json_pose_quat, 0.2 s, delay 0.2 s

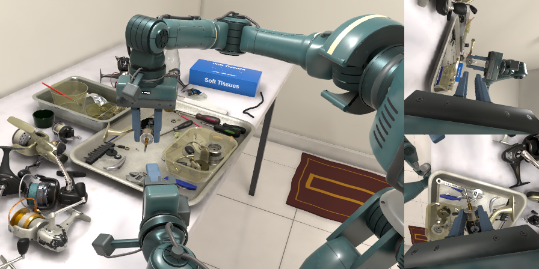R 418 -360 113, -3 1 -100, 93 -36 -3, 28. L 450 -217 119, -18 -98 0, -1 0 100, 16. Camera 620 299 530, -38 -77 -51, -92 39 10
{"right": {"position": [0.418, -0.360, 0.113], "rotation": [0.013, -0.826, -0.564, 0.009], "gripper": 0.028}, "left": {"position": [0.450, -0.217, 0.119], "rotation": [0.703, 0.706, -0.067, -0.061], "gripper": 0.016}}

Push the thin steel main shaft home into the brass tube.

{"right": {"position": [0.390, -0.425, 0.089], "rotation": [0.028, -0.920, -0.389, 0.026], "gripper": 0.000}, "left": {"position": [0.450, -0.213, 0.119], "rotation": [0.703, 0.706, -0.068, -0.062]}}
